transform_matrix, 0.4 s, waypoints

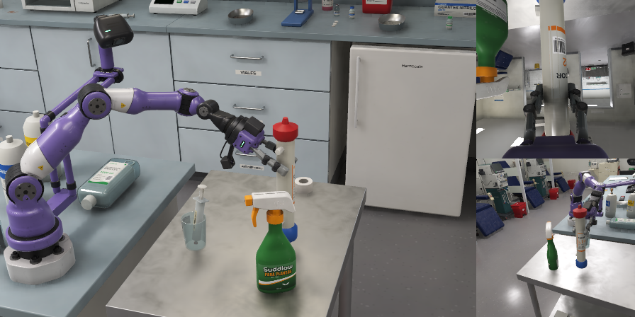R 517 204 214, 86 -10 -49, 12 99 0, 38. Camera 833 -993 846, -30 84 -44, 95 31 -4
matrix: -0.488 0.120 0.864 0.517 0.058 0.993 -0.105 0.204 -0.871 -0.001 -0.492 0.214; gripper: 0.038

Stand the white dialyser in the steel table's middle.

matrix: -0.492 0.147 0.858 0.445 0.073 0.989 -0.128 0.219 -0.867 0.000 -0.498 0.208; gripper: 0.029
